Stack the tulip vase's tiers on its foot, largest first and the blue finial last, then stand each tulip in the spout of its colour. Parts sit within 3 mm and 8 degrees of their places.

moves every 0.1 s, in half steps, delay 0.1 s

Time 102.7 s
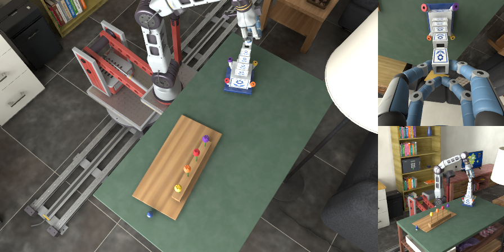C566 R556744460538592493517501599022t518481646i518519646m482506646r482496646e455736484

hold
R500504498
R500508498500502500500
R500510498
R498510500
R498512500
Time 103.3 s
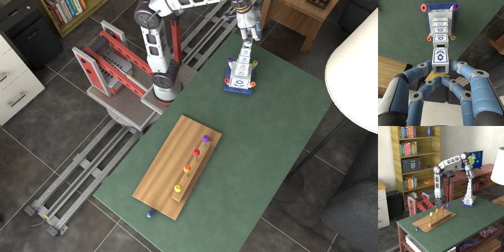C566 R556745460538592493518500598022t518481646i518519646m482506646r482496646e454736484

R500510500
R502510500
R502512500
R500512500
R500510500
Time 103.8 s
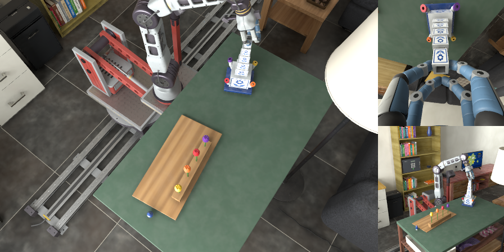C566 R556748460538592492518500598022t518481646i518519646m482506646r482496646e452736484

R500506500
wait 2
Rt500512495i500482493m500481490r500519490
Rt500504498i500494498m500493497r500507497
R500500500500502500500t500499500i500501500m500501500r500499500
hold
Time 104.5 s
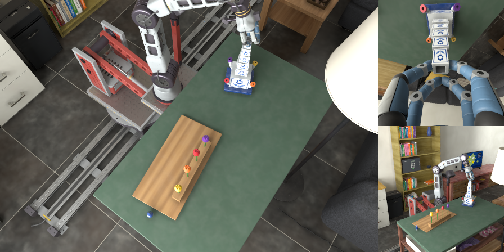C566 R556750460538592493518500598023t518481646i518519646m482507646r482496647e451736485

hold
Rt500499500i500501500m500500499r500500499
Rt500497500i500502500m500502500r500498500
Rt500493500i500507500m500508500r500492500
Rt500490500i500510500m500515500r500485500
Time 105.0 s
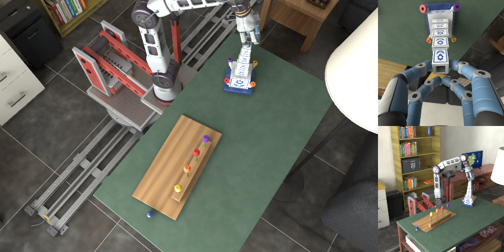C566 R556750460538592492519500598028t518478646i518522646m482509646r482494646e451736485

Rt500489500i500512500m500520500r500480500
Rm500516500r500481500
Rt500497500i500504500
R500496500r500494500
R500480500t500502500i500499500
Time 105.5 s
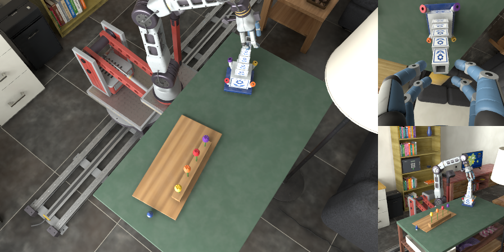C566 R556750460538592492519500598053t518465646i518534646m482530647r482471647e451736485

R502462498t500503500i500498500
R500448492500502500500i500497500
R496442480500504500500
R481450449500510500500
R468464415500516500500t500501500m500498500r500502500
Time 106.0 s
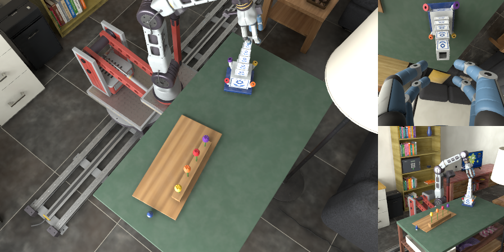C566 R556739457538592492521500598048t518468646i518532646m482531647r482469647e458736483

R457482397500520500500t500505500i500496500m500496500r500504500
R448498392500522500500m500496500
R440510394500524498500t500501500i500499500m500499500r500501500
R434522397498524498500t500504499i500493499m500492498r500508498
R431528400498526500500t500501500i500499500m500499500r500501500
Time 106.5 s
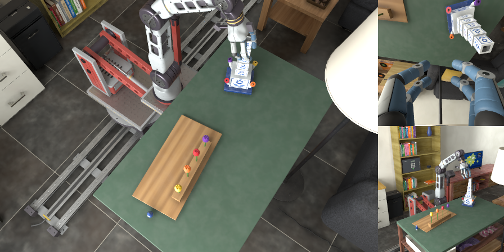C566 R544735431537592486538499592040t518472646i518529646m482528647r482472647e460736482

R431532402498528500500t500502500i500497500m500497500r500503500
R430536404498528500500t500499501i500501501m500502501r500497501
R430538404498528500500
R430540404498530500500
R430540406498532502500m500501500
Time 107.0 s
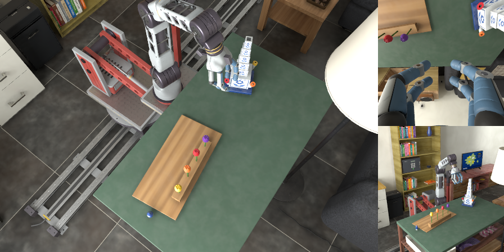C566 R523745401532591476562499579038t518473647i518527647m482525646r482474647e459736484

R428542406498532502500
R428544406498530500500
R428544408498530500500
R430544408498530500500
R430544408498532500500
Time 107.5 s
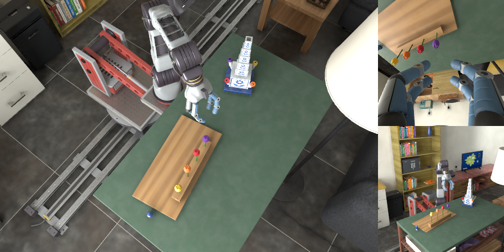C566 R504756375524591467581499558038t518473647i518527647m482526646r482473647e462736477

R428546408498532500500
R428546408498530500500
R430546408498528502500
R430548408498528502500
R430550408498528500500
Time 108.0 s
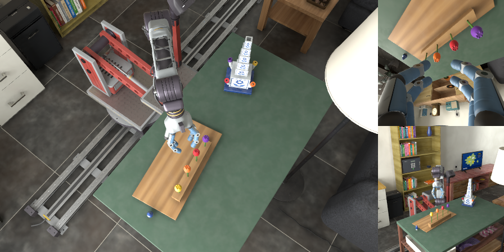C566 R486767352515591462593500536038t518473647i518527647m482526646r482473647e463737465

R431550410498528500500
R433554412498528500500
R435558411498526500500
R435562413498524500500
R440568416498522500500
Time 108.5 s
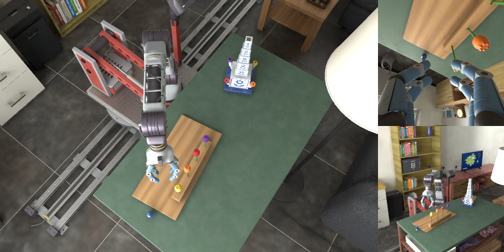C566 R468781327505591459599500511038t518473647i518527647m482526646r482473647e461742445

R445574421498522500500
R453574430498520500500
R465568440498516500500
R477554456498510502500
R489538474500506502500
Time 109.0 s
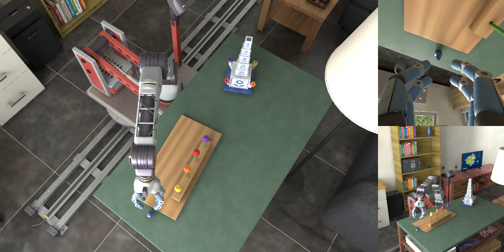C566 R453802305496591458600500491038t518473647i518527647m482526646r482473647e458753425

R496518489
R499508496
hold
hold
hold
hold
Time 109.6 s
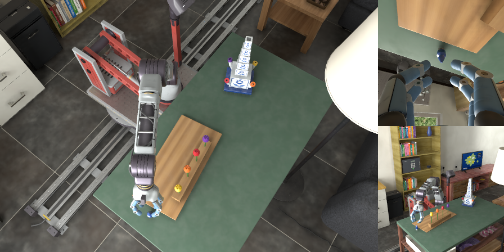C566 R452805303495591458599500489038t518473647i518527647m482526646r482473647e458754423

R500514492
R501530484t500502500i500498500m500498500r500502500
R500542480t500506500i500495500m500495500r500505500
R498544480i500495500
R496538482t500506500i500495500m500495500r500505500
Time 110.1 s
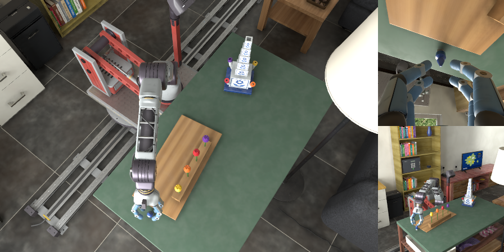C566 R452812300495591458599500489031t518477647i518524647m482523646r482476647e458756420

R498524488t500506500i500495500m500495500r500505500
R498512492t500506500i500495500m500495500r500505500
Rt500506500i500495500m500495500r500505500
Rt500506500i500495500m500495500r500505500
Rt500506500i500495500m500495500r500505500
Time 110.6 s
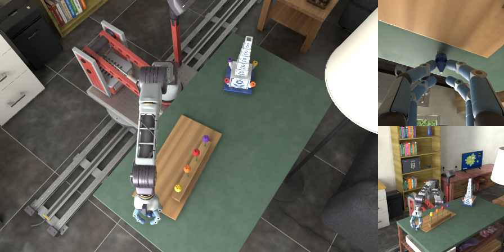C566 R452817297495591458599500489014t518487647i518517647m482516647r482484647e458758417

Rt500501500i500499500m500495500r500505500
Rt500500499m500495500r500505500
Rm500495500r500505500
Rm500495500r500505500
Rm500495500r500505500
